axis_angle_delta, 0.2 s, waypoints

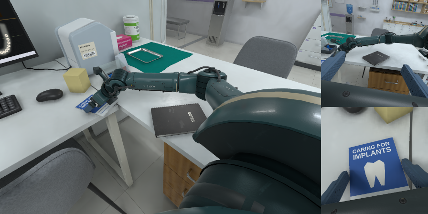R 644 -259 806, 68 24 -69, 33 -94 0, 104. L 341 63 1054, 5 -100 -7, -99 -4 -11, 110. Camera 86 -62 1215, 52 -57 -64, -74 -67 0

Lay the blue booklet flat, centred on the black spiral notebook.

right position: -0.2 -0.2 1.3; rotation: 0.02 1.00 -0.03 0.8; gripper: 9.4
left position: 0.1 0.0 0.0
